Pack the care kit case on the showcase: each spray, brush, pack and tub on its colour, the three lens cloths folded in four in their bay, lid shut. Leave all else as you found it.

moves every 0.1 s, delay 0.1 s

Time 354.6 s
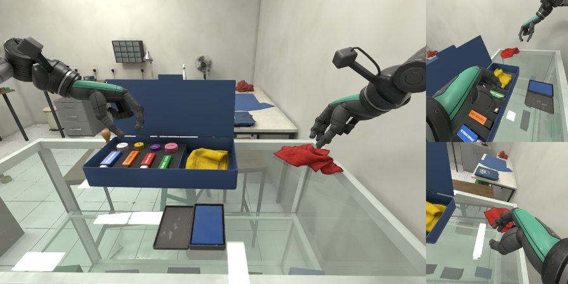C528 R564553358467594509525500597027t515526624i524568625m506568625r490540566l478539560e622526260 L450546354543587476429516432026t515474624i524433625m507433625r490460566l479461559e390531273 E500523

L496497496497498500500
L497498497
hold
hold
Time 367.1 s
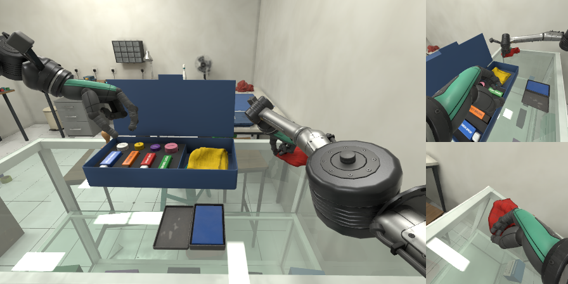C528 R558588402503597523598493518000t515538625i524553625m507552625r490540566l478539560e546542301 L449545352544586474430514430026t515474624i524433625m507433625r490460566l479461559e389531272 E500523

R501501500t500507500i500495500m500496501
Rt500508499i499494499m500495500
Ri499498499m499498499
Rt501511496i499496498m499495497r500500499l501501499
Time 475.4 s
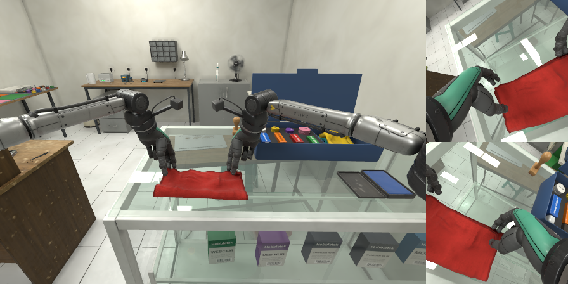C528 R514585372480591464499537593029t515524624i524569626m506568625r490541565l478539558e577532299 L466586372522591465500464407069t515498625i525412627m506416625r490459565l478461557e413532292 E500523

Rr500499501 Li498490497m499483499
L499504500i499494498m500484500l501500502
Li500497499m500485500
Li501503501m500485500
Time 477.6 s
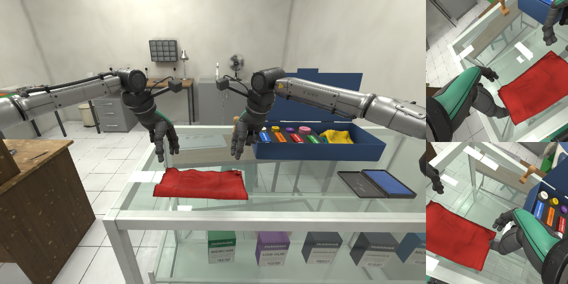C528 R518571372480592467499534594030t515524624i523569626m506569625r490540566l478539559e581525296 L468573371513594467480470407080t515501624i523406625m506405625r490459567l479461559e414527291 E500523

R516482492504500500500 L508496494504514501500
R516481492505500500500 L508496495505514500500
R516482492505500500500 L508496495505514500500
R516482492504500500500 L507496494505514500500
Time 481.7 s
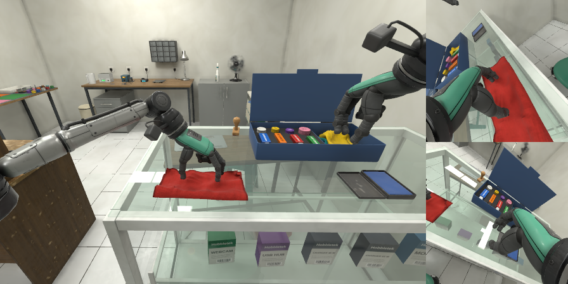C528 R572543345491600499500501600030t515524624i523569626m506569625r490540566l478539559e623526256 L491587360499600500400499499080t515501624i523406625m506405625r490459567l479461559e421543296 E500523

L500509500
L500506500
L500503500
hold
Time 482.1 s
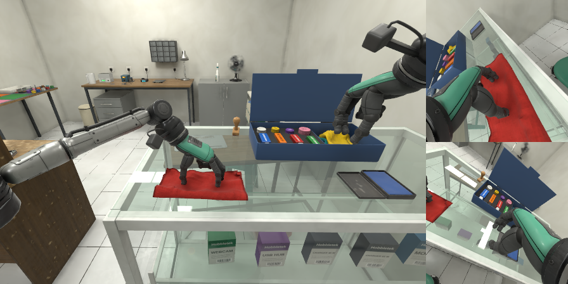C528 R572543346491600499500501600030t515524624i523569626m506569625r490540566l478539559e623526257 L491589360499600500400499500080t515501624i523406625m506406625r490459567l479461559e421545296 E500523

hold
hold
Lt500494500i500507500m500506500
Lt500488500i500512500m500511500
Lt500488500i500513500m500512500
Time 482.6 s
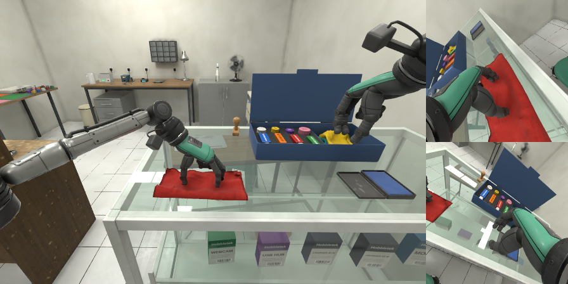C528 R572543346491600499500501600030t515524624i523569626m506569625r490540566l478539559e623526257 L491589360499600500400499499069t515495624i523412625m506410625r490459567l479461559e420545296 E500523

Lt500488500i500513500m500512500
Lt500490500i500505500m500511500
Lt500497500i500505500m500505500
Lt500498500i500504500m500504500
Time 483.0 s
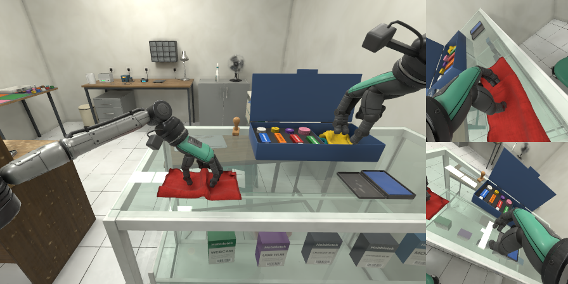C528 R572543346491600499500501600030t515524624i523569626m506569625r490540566l478539559e623526257 L491589360499600500400499499045t515484624i523423625m506424625r490459567l479461559e420545296 E500523

Lt500501500i501500500m500500501
Lt500496500i500502500m500502500r500500499l500500499
Lt501491499i500504500m500504499r500500497l500500497
Lt501490499i499505500m500505499
Lt501491498i500505499m500505499r500500497l501500497
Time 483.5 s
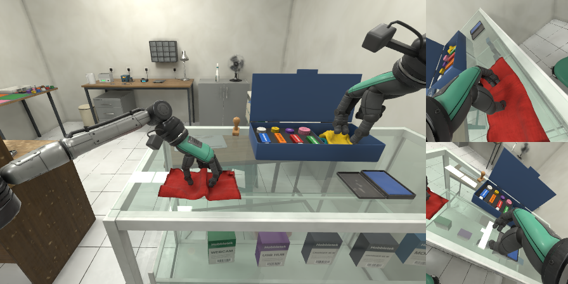C528 R572543346491600499500501600030t515524624i523569626m506569625r490540566l478539559e623526257 L491589360499600500400499499037t515478624i524426625m506427624r490459565l479461558e420545296 E500523

Lt500496500i500504500m500504500r500500497l501499498
Lt499499500r500500497l501499498
Lt499502501r500500497l500499498
Lr500499498
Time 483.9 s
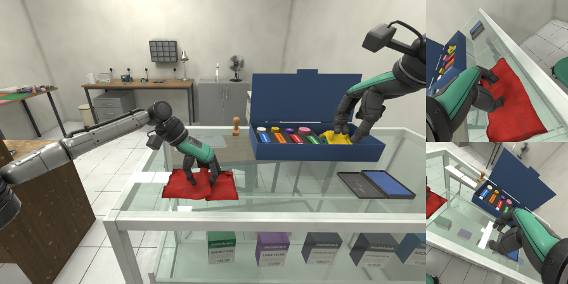C528 R572543346491600499500501600030t515524624i523569626m506569625r490540566l478539559e623526257 L491589360499600500400499499027t515473623i523430625m506431624r490460561l479460555e420545296 E500523

Lt500497500i500503500m500503500r500499500l500500501
L499500500t501491498i500505499m500505499r500499499l500500501
Lt501488497i499507499m500506499r500499498l500499499
Lt501490498i499506499m500506499
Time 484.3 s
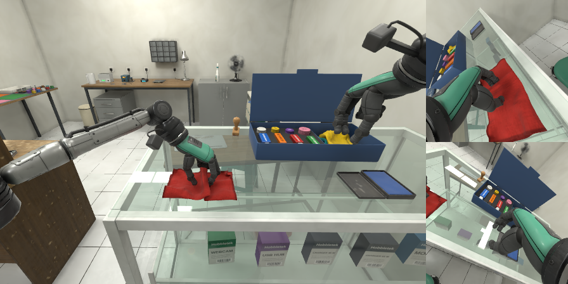C528 R572543345491600499500501600030t515524624i523569626m506569625r490540566l478539559e623526256 L491589360499600500400499499013t516465622i523436624m506437623r490458559l478459554e420545296 E500523

Li500505499r500499497l500499498
L500499500t500496499i500504499m500504499l500500498
Lt500496499i500503500m500503500l500500498
Li500503500m500503500r499499499
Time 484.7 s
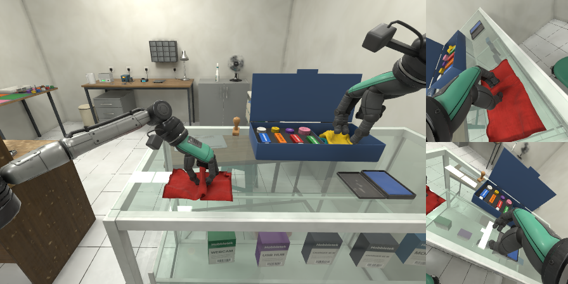C528 R572543345491600499500501600030t515524624i523569626m506569625r490540566l478539559e623526256 L491589360499600500400499499004t516460621i523441623m506441623r490457557l478459552e421545296 E500523

hold
Lt500497500i500503500m500503500
Lt500496499
Li500503499m500503499
Lt500494499i499504499m500504499
hold
Lt500494498
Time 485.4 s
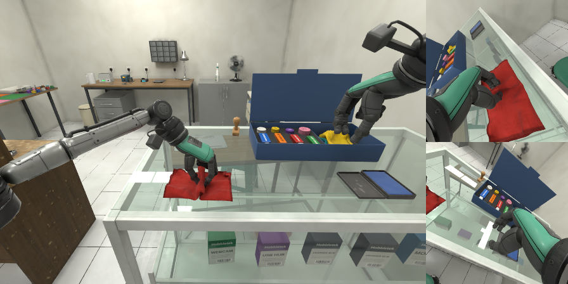C528 R572543345491600499500501600030t515524624i523569626m506569625r490540566l478539559e623526256 L491589360499600500400499499001t516459622i523443625m506445624r489457556l478459551e421545296 E500523

Lt500493498i500505499m499505499
hold
hold
Lt500491497i499506498m500505498
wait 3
L500497500
L500493500
L500488500
L500485499e499490500
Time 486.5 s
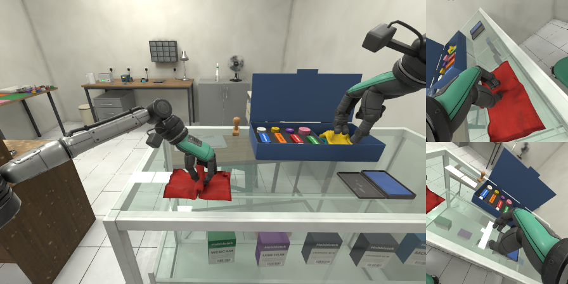C528 R572543345491600499500501600030t515524624i523569626m506569625r490540566l478539559e623526256 L491587361499600500400499499000t516459623i523444625m506445625r489457556l478459551e421544296 E500523

L500481499
L500478500
L501474501500500499500
L501472501501500498500
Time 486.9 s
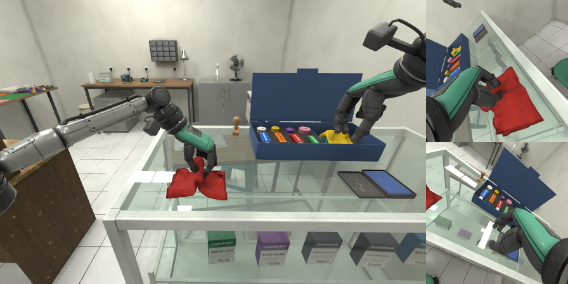C528 R572542345491600499500501600030t515524624i523569626m506569625r490540566l478539559e623526256 L491579361499600500400499499000t516459623i523444625m506445625r489457556l478459551e421539296 E500523

L502472502501499496500
L502472503501499495500
L502472504501499495500
L502472504501499496500e503488500
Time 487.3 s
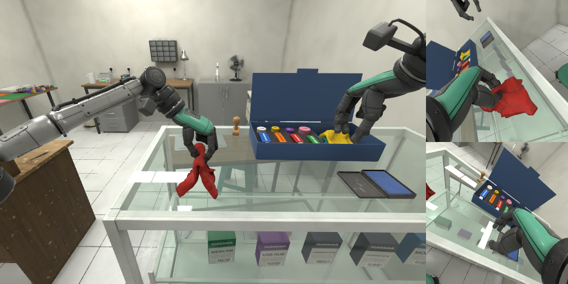C528 R572542345491600499500501600030t515524624i523569626m506569625r490540566l478539559e623526256 L492567362505600501400505498000t516459623i523444625m506445625r489457556l478459551e422536296 E500523

L503473504500499496500e504488499
R500499500 L502473504501498495500
L502472504501498495500
L502473503501499495500
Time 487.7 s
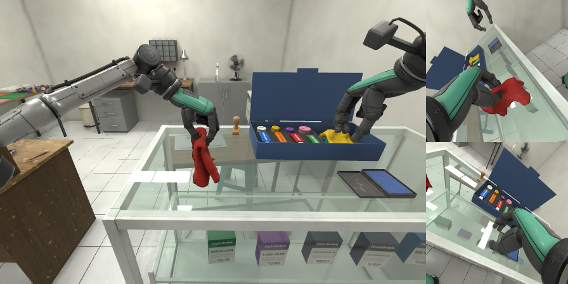C528 R572542345491600499500501600030t515524624i523569626m506569625r490540566l478539559e623526256 L494554364512599503401512496000t516459623i523444625m506445625r489457556l478459551e423531296 E500523

L503474503501499495500
L502477503501499496500
L502480503501499497500
L502484502501500497500
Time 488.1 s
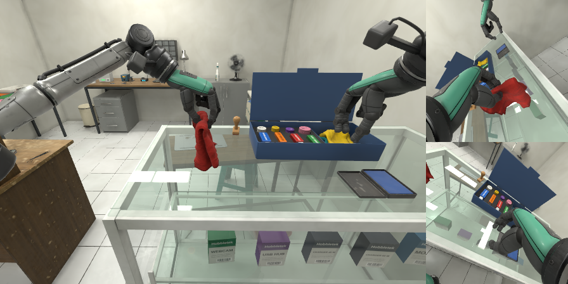C528 R572542345491600499500501600030t515524624i523569626m506569625r490540566l478539559e623526256 L495545365517598504402518495000t516459623i523444625m506445625r489457556l478459551e426528296 E500523

L501487501500500498500
L500491501500499498500
L500495501
hold
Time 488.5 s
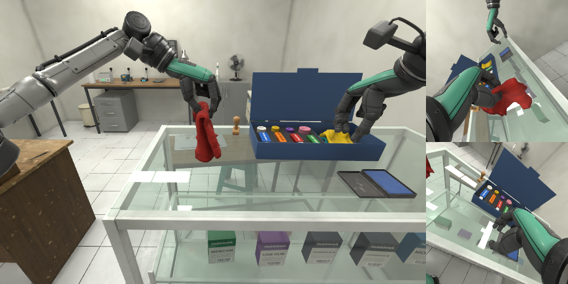C528 R572542345491600499500501600030t515524624i523569626m506569625r490540566l478539559e623526256 L495540366521598505402521494000t516459623i523444625m506445625r489457556l478459551e427527296 E500523

hold
hold
hold
hold
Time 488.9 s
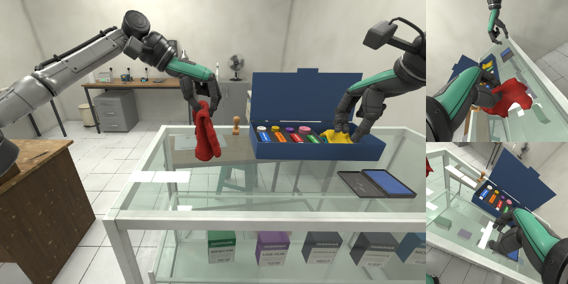C528 R572542345491600499500501600030t515524624i523569626m506569625r490540566l478539559e623526256 L495540366521598505402521494000t516459623i523444625m506445625r489457556l478459551e427527296 E500523

hold
hold
hold
hold
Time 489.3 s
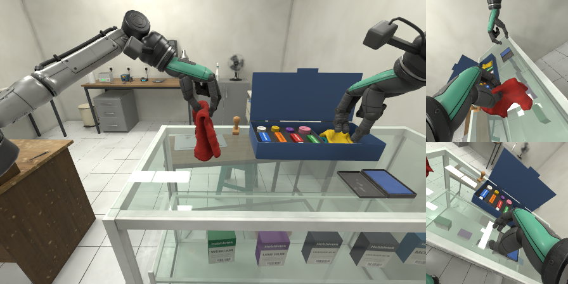C528 R572542345491600499500501600030t515524624i523569626m506569625r490540566l478539559e623526256 L495540366521598505402521494000t516459623i523444625m506445625r489457556l478459551e427527296 E500523

hold
hold
hold
B500499500
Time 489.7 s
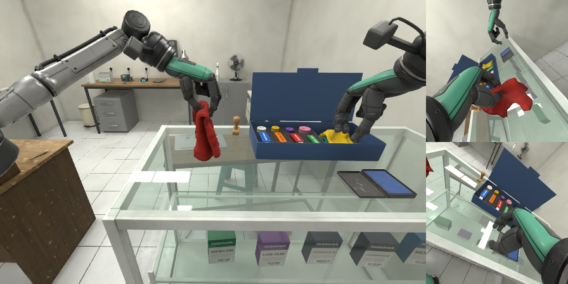C528 R572542345491600499500501600030t515524624i523569626m506569625r490540566l478539559e623526256 L495540366521598505402521494000t516459623i523444625m506445625r489457556l478459551e427527296 E500523

B502494500
B504486500
B506478500
B509470500
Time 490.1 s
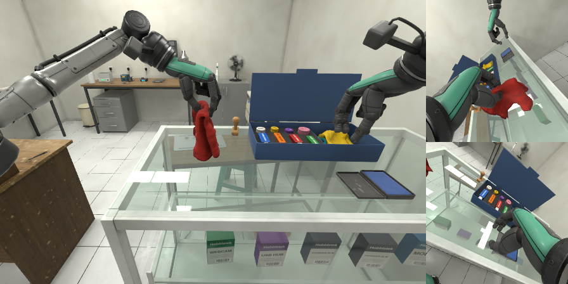C528 R572542345492600500500500600030t515524624i523569626m506569625r490540566l478539559e624526257 L495540366521598505403522494000t516459623i523444625m506445625r489457556l478459551e428527297 E500523

B511463500
B513456500
B514450500
B516445500
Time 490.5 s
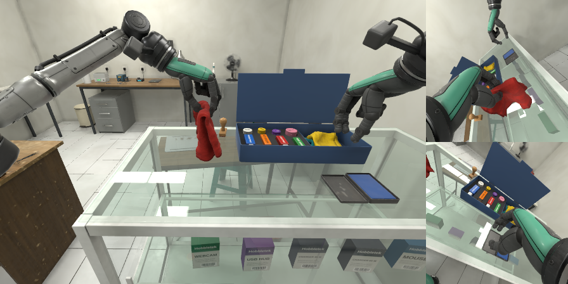C528 R572542345492600499500501600030t515524624i523569626m506569625r490540566l478539559e624526257 L495540366521598505402521494000t516459623i523444625m506445625r489457556l478459551e427527297 E500523

B517440500
L502500500 B519436500
B520433500
B520432500
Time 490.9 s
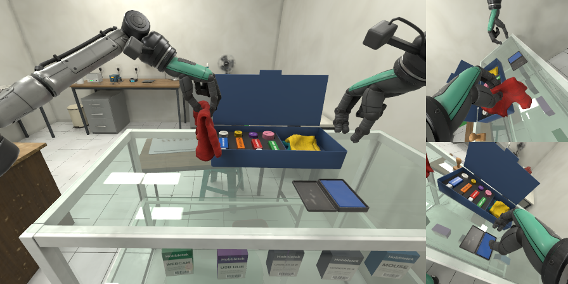C528 R572542345491600499500500600030t515524624i523569626m506569625r490540566l478539559e623526257 L495540366521598505402521494000t516459623i523444625m506445625r489457556l478459551e427527297 E500523

B520430500
B520430500
B520431500
B519434500
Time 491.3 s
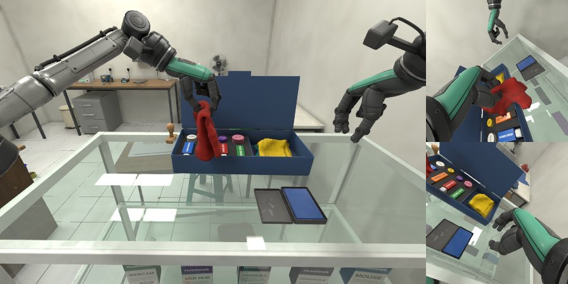C528 R572542345491600499500501600030t515524624i523569626m506569625r490540566l478539559e627526258 L495540366521598505402521494000t516459623i523444625m506445625r489457556l478459551e430527298 E500523

B518437500
B517440500
B516445500
B515450500
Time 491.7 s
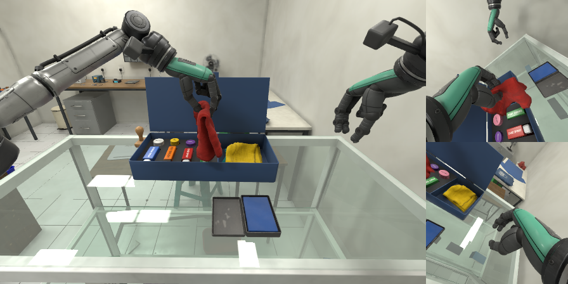C528 R572542345491600499500501600030t515524624i523569626m506569625r490540566l478539559e623526256 L495540366521598505402521494000t516459623i523444625m506445625r489457556l478459551e426527296 E500523

B513456499
B511463500
B508471500
B506479500
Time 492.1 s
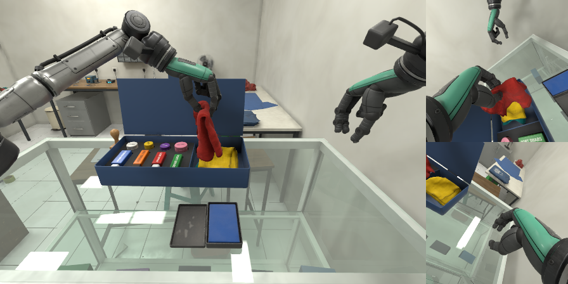C528 R572542345491600499500501600030t515524624i523569626m506569625r490540566l478539559e623526256 L495540366520598505402521494000t516459623i523444625m506445625r489457556l478459551e427527296 E500523

B504487500
B502494500
hold
hold
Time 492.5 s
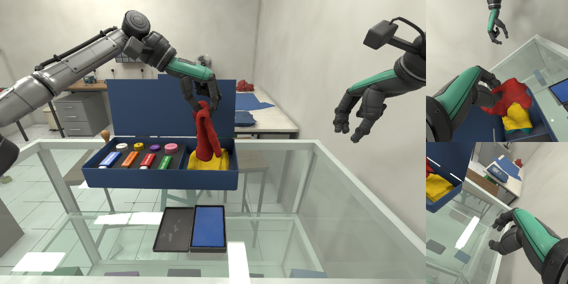C528 R572542345491600499500501600030t515524624i523569626m506569625r490540566l478539559e623526256 L495540366521598505402521494000t516459623i523444625m506445625r489457556l478459551e426527296 E500523

hold
hold
hold
hold
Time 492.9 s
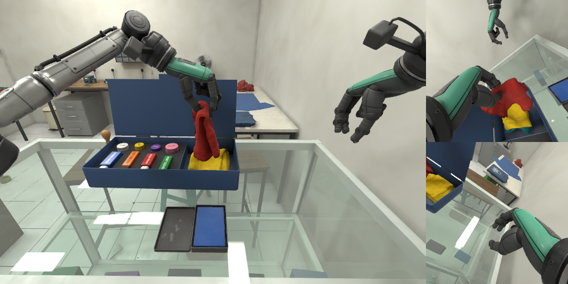C528 R572542345491600499500501600030t515524624i523569626m506569625r490540566l478539559e623526257 L495540366521598505402521494000t516459623i523444625m506445625r489457556l478459551e427527296 E500523

hold
hold
hold
hold
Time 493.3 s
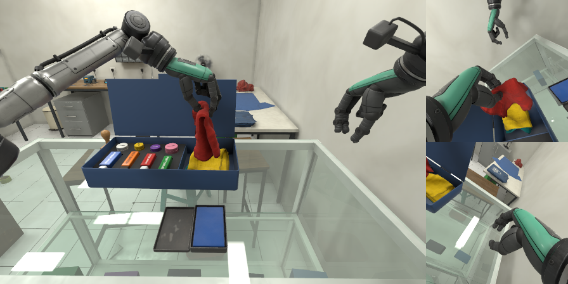C528 R572542345491600499500501600030t515524624i523569626m506569625r490540566l478539559e623526257 L495540366521598505402521494000t516459623i523444625m506445625r489457556l478459551e427527296 E500523

hold
hold
L503500501
L508500502500499500500
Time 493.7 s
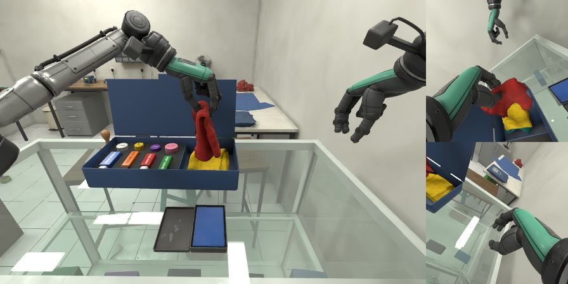C528 R572542345491600499500501600030t515524624i523569626m506569625r490540566l478539559e623526257 L496540366521598505402521494000t516459623i523444625m506445625r489457556l478459551e427527297 E500523

L513501503
L517502504501499499500
L521502505501498499500
L524502506501497499500
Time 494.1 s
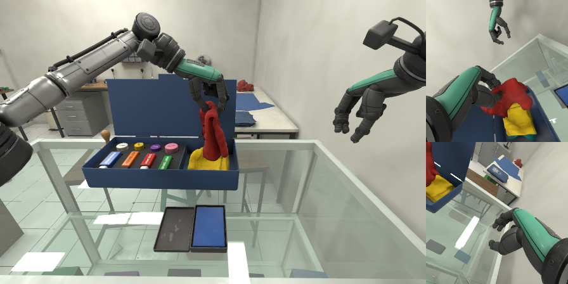C528 R572542345491600499500501600030t515524624i523569626m506569625r490540566l478539559e623526256 L504541368521597506403522492000t516459623i523444625m506445625r489457556l478459551e432527298 E500523

L526503507501497499500
L527503507501498499500
L528503507502498499500
L528503507502497499500
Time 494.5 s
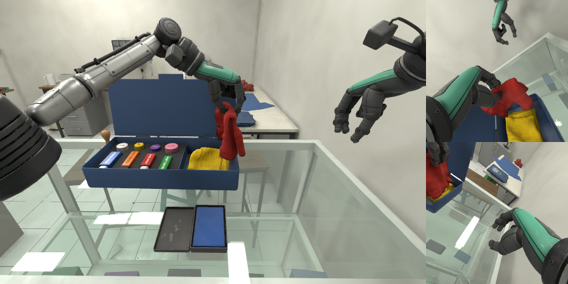C528 R572542345491600499500501600030t515524624i523569626m506569625r490540566l478539559e623526256 L514542371522597508403523489000t516459623i523444625m506445625r489457556l478459551e441527299 E500523

L527505507
L525507507501498499500
L523512507501499499500
L519518508501500498500e521502498
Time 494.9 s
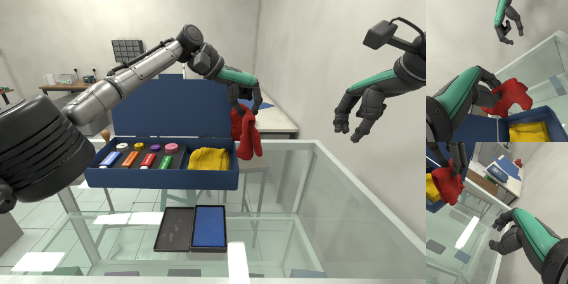C528 R572542345491600499500501600030t515524624i523569626m506569625r490540566l478539559e623526257 L526547375524597510404525487000t516459623i523444625m506445625r489457556l478459551e453527299 E500523

L514522507501501498500e516505499
L507524507501501497500e510510501
L498525505500502496500e498515503
L489522504500503495500e487518504
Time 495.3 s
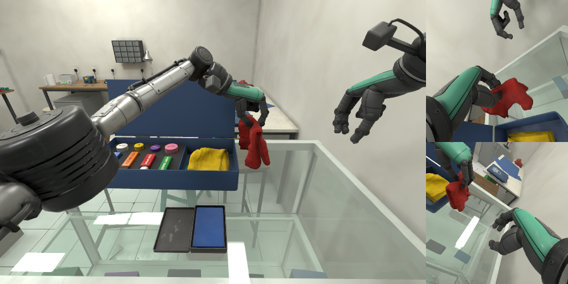C528 R572543346491600500500500600030t515524624i523569626m506569625r490540566l478539559e623526257 L528558378528595510405529489000t516459623i523444625m506445625r489457556l478459551e457531299 E500523

L479520503500503495500e478519506
L475514503500503495500e474515504
L472510502500503495500
L472511501499502495500
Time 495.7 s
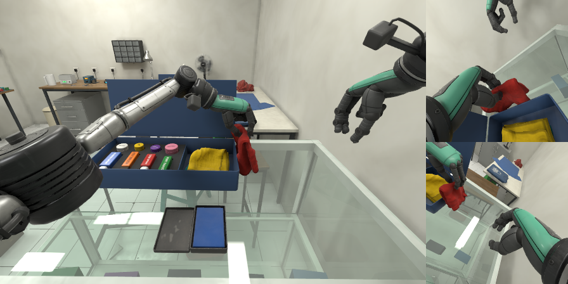C528 R572542345491600499500501600030t515524624i523569626m506569625r490540566l478539559e623526256 L519563378534594509407535493000t516459623i523444625m506445625r489457556l478459551e447538300 E500523

L472507500500501495500
L472508500500501496500
L471507501500501497500
L472507501500501497500
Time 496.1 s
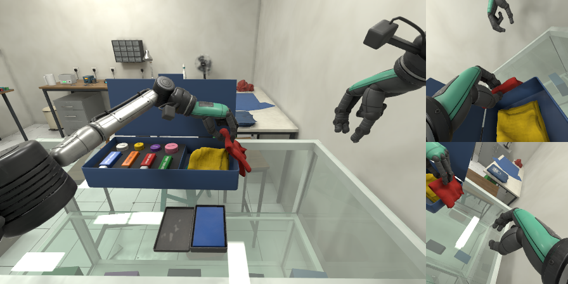C528 R572542345491600499500501600030t515524624i523569626m506569625r490540566l478539559e623526256 L507566378540591508409541494000t516459623i523444625m506445625r489457556l478459551e437543300 E500523

L472507500500500497500
L472509500499500497500
L473510500500500497500
L475511500500500497500
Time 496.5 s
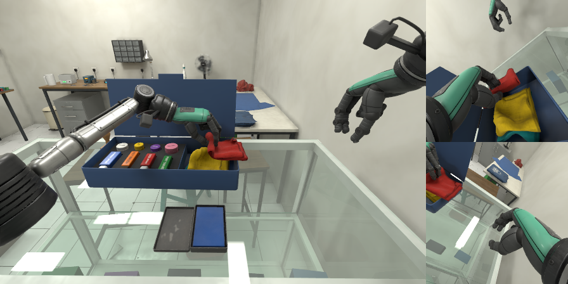C528 R572542345491600499500501600030t515524624i523569626m506569625r490540566l478539559e623526256 L496570378544589508411545495000t516459623i523444625m506445625r489457556l478459551e429547298 E500523

L479510500
L483509500e492502497
L488507500500500499500e493500498
L491504500e495501498
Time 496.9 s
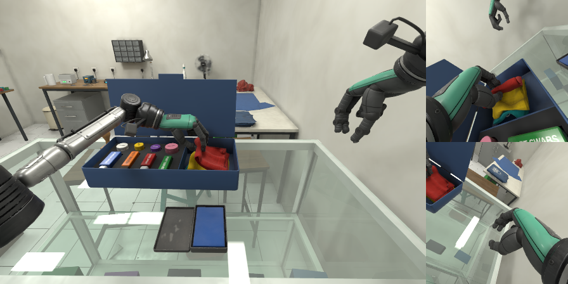C528 R572542345491600499500501600030t515524624i523569626m506569625r490540566l478539559e623526256 L488574378546588508412547495000t516459623i523444625m506445625r489457556l478459551e425549297 E500523

L495502500
hold
hold
hold
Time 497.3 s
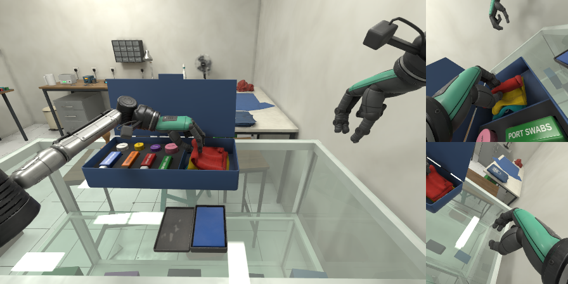C528 R572542345491600499500501600030t515524624i523569626m506569625r490540566l478539559e623526256 L487574378546588508412547495000t516459623i523444625m506445625r489457556l478459551e424550297 E500523

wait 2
Lt500493498i499505499m500504498l500500501
Lt500501500i500499500m500498499r500500502l501502502
Lt499509501i500493500m500492500r500501505l501502504
Lt499512502i501491501m500490501r500502505l501502507
Lt499511501r500501504
Lt500506501
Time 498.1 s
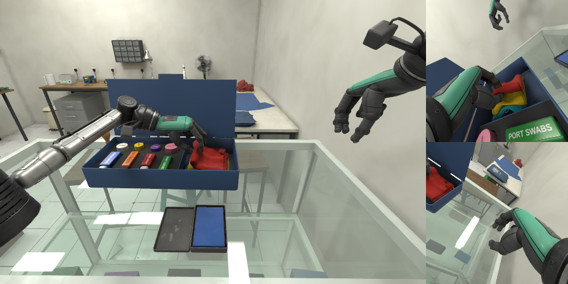C528 R572542345491600499500501600030t515524624i523569626m506569625r490540566l478539559e623526256 L487574378546588508412547495019t515470624i524435626m506436625r490458562l479461558e424550297 E500523

Lt500502500i500499500r500500502l500500502
Lr500500502
hold
Lr500501501
Lr500501501
hold
L498500499r500501501
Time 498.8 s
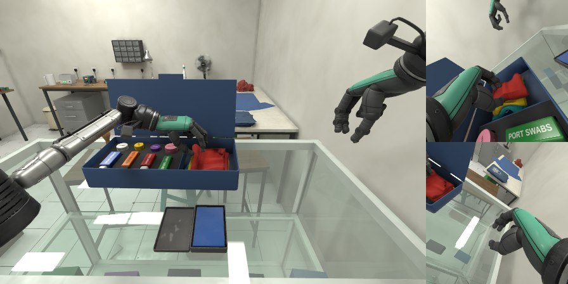C528 R572542345491600499500501600030t515524624i523569626m506569625r490540566l478539559e623526256 L487574378546588508412547495022t515472624i524434626m506435625r490459565l478461560e424550297 E500523

L496500499
L492499500
L489499500
L485498500
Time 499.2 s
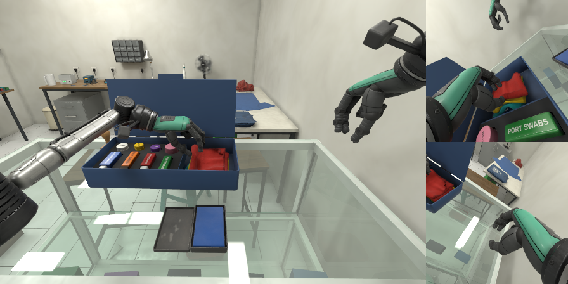C528 R572542345491600499500501600030t515524624i523569626m506569625r490540566l478539559e623526256 L483574378546588508412547495022t515472624i524434626m506435625r490460566l478461560e423550296 E500523

L483496500
L482491499
L483486499
L486482498
